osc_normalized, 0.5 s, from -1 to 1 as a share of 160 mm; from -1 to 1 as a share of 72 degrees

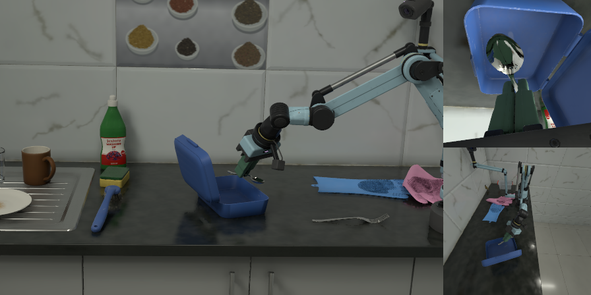R 550 -116 966, 35 -47 -81, 80 60 0, 5. Camera 727 1696 1565, -6 -96 -28, -100 6 3

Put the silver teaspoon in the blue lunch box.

[0.158, -0.232, -0.117, 0.002, -0.001, -0.190, 1.00]
